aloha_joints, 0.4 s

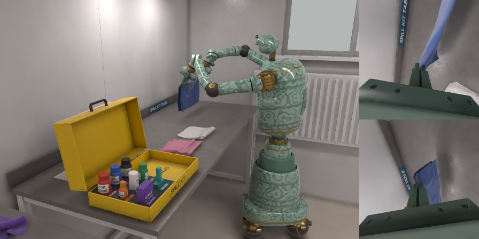R joints 127 20 -113 80 -109 77 -52, 653 -111 255, 50 1 -86, -86 1 -50, 2. L joints 85 22 -44 83 93 -131 -4, 654 181 252, 49 0 -87, -87 0 -49, 2. Torso joints 289. Base. Camera -260 2138 667, 41 -86 -30, -90 -43 -1
[1.477, 0.387, -0.775, 1.453, 1.628, -2.292, -0.065, 0.02, 2.217, 0.351, -1.980, 1.388, -1.909, 1.346, -0.904, 0.02, 0.289, 0.000, 0.000, 0.000]

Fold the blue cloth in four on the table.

[1.476, 0.387, -0.775, 1.455, 1.626, -2.291, -0.065, 0.00, 2.217, 0.351, -1.980, 1.390, -1.910, 1.346, -0.902, 0.00, 0.289, 0.000, 0.000, 0.000]
